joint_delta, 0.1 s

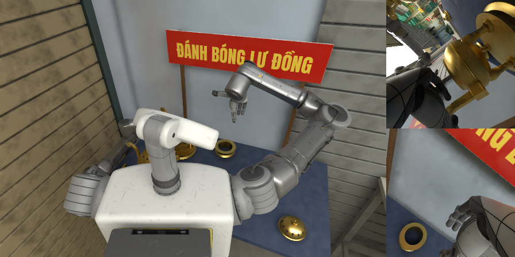R joints 75 69 -45 116 -113 102 -105, 568 -241 323, 0 0 -100, 94 -34 0, 45, tips 14 20 134, 25 81 135, 7 82 135, -12 82 131. L joints 38 30 -26 63 -42 62 0, 742 97 193, 74 -67 4, 68 73 -10, 18, tips 16 -27 122, 18 -75 124, 7 -47 80, -11 -43 71. Torso joints 707. Base. Camera -303 -87 944, 78 4 -62, 2 -100 -3

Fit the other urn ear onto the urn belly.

R500500500500500500500501t500499500i500500500m500500500r500500500 L498502501505500499502500t500500500i500500500m500500500r500500500 B500500500
